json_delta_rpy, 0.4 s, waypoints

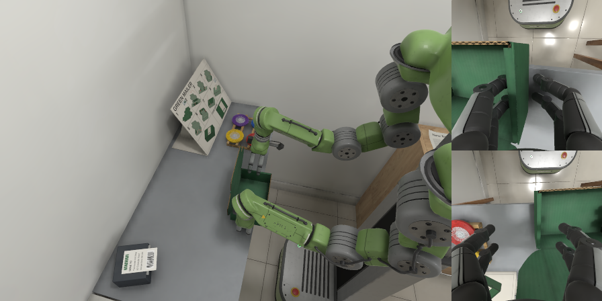R 459 -174 110, 6 0 -100, 0 100 0, 106, tips 19 -60 147, 18 61 147, -18 61 147, -18 -61 147. L 450 68 20, 1 -24 -97, -1 97 -24, 19, tips 18 18 146, 18 -18 146, -18 -17 147, -18 17 147. Base. Camera 401 540 1016, 17 -62 -77, -97 -25 -1

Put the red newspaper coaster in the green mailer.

{"right": {"position": {"x": 33.7, "y": -35.3, "z": 10.8}, "rotation": {"roll": 0.1, "pitch": 1.7, "yaw": 0.1}, "thumb": {"thumb_x": -0.1, "thumb_y": -0.2, "thumb_z": 0.0}, "index": {"index_x": 0.0, "index_y": 0.3, "index_z": -0.2}, "middle": {"middle_x": 0.0, "middle_y": -0.3, "middle_z": 0.1}, "ring": {"ring_x": 0.0, "ring_y": -0.4, "ring_z": -0.1}}, "left": {"position": {"x": 9.3, "y": 2.0, "z": -1.9}, "rotation": {"roll": 0.0, "pitch": 0.1, "yaw": -0.5}, "grip": 0.06, "thumb": {"thumb_x": 0.0, "thumb_y": -6.6, "thumb_z": 0.0}, "index": {"index_x": 0.0, "index_y": 6.0, "index_z": 0.1}, "middle": {"middle_x": 0.0, "middle_y": 8.4, "middle_z": 0.2}, "ring": {"ring_x": 0.0, "ring_y": -7.7, "ring_z": 0.1}}}
